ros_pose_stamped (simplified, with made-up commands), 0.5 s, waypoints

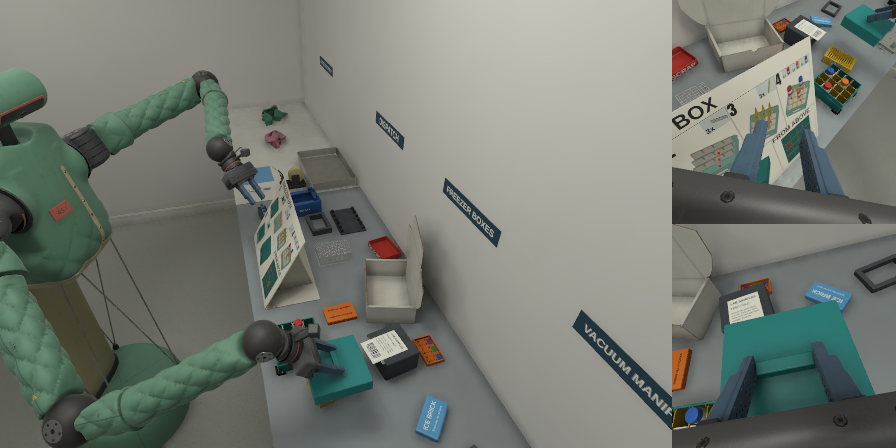R 1012 -386 199, 72 29 -63, 37 -93 0, 55. L 709 138 318, 63 -43 -64, -57 -82 0, 33. Base. Camera 1062 -986 1042, -6 81 -59, 100 7 0
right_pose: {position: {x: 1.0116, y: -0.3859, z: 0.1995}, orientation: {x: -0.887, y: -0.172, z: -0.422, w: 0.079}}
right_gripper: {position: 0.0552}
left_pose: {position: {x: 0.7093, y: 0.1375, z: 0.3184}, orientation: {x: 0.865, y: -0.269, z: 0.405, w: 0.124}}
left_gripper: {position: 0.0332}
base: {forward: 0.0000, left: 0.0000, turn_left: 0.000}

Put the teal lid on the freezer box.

right_pose: {position: {x: 0.9206, y: -0.2696, z: 0.1909}, orientation: {x: -0.889, y: -0.159, z: -0.423, w: 0.074}}
right_gripper: {position: 0.0453}
left_pose: {position: {x: 0.7091, y: 0.1379, z: 0.3186}, orientation: {x: 0.865, y: -0.269, z: 0.405, w: 0.124}}
